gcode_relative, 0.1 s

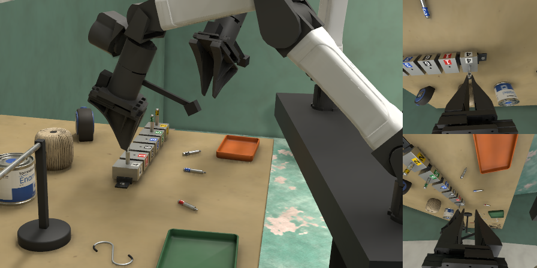R 357 -96 143, 37 51 -77, -82 58 0, 24. L 518 47 73, 36 -9 -93, 18 98 -3, 7. Camera 419 1121 461, -4 -95 -32, -100 2 4

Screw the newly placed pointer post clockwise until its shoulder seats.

T2 G91 G1 X0.2 Y-0.8 Z0.0 A0.8 B-0.5 C-8.2 S0.0
